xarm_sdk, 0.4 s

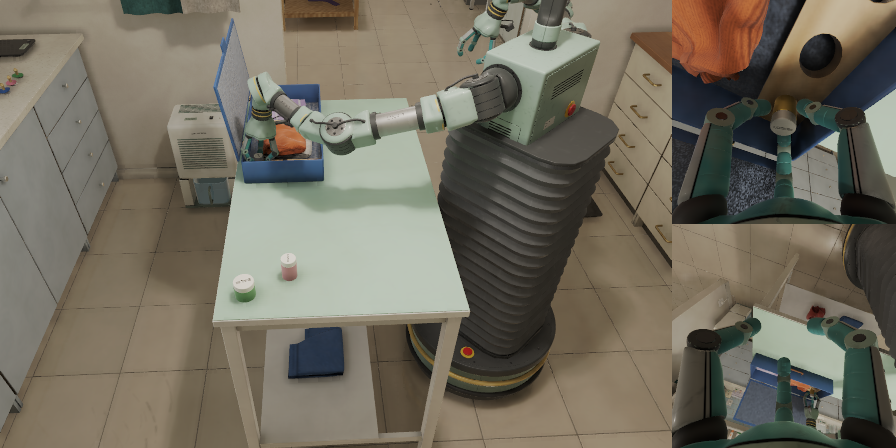R 379 -224 1080, 34 13 -93, -56 82 -9, 60, tips 0 -38 147, 33 19 147, -33 19 147. L 584 535 905, 9 10 -99, -94 -33 -12, 35, tips 0 25 147, 21 -13 146, -22 -13 146. Base. Camera -601 1302 1855, 55 -51 -66, -68 -73 -1
right.set_servo_cartesian([379.5, -223.9, 1079.5, -174.5, 20.5, -143.8])
right.set_gripper_position(357)
right.move_thumb(0.0, -37.8, 146.8)
right.move_index(32.8, 19.0, 146.5)
right.move_middle(-32.7, 19.0, 146.6)
left.set_servo_cartesian([584.4, 534.8, 905.2, -173.1, 3.7, -70.1])
left.set_gripper_position(207)
left.move_thumb(0.0, 25.2, 146.7)
left.move_index(21.4, -13.1, 146.3)
left.move_middle(-22.2, -12.6, 146.3)
base.move(0.0, 0.0, 0.0)

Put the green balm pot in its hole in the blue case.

right.set_servo_cartesian([379.5, -224.0, 1079.5, -174.5, 20.6, -143.8])
right.set_gripper_position(358)
right.move_thumb(0.0, -37.9, 146.8)
right.move_index(32.9, 19.0, 146.5)
right.move_middle(-32.9, 19.0, 146.5)
left.set_servo_cartesian([583.9, 534.2, 935.3, -173.3, 3.3, -70.1])
left.move_thumb(0.0, 24.5, 146.6)
left.move_index(21.5, -13.1, 146.2)
left.move_middle(-22.2, -12.4, 146.4)
base.move(0.0, 0.1, 0.0)
